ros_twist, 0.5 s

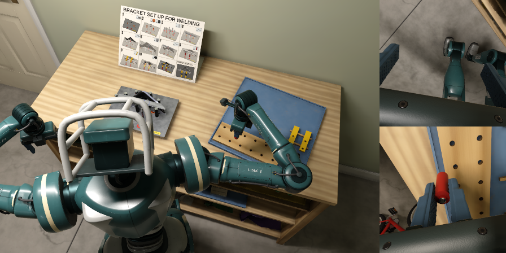R 198 -455 154, 0 0 -100, 74 -67 0, 17. L 347 269 156, 0 0 -100, 0 -100 0, 110. Base. Camera -363 -70 1200, 52 -17 -84, -29 -96 1

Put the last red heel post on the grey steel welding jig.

right_twist: {linear: {x: 0.152, y: 0.244, z: 0.009}, angular: {x: 0.01, y: 0.00, z: 0.11}}
right_gripper: {position: 0.000}
left_twist: {linear: {x: 0.000, y: 0.000, z: 0.000}, angular: {x: 0.00, y: 0.00, z: 0.00}}
left_gripper: {position: 0.110}
cmd_vel: {linear: {x: 0.000, y: 0.000}, angular: {z: 0.000}}
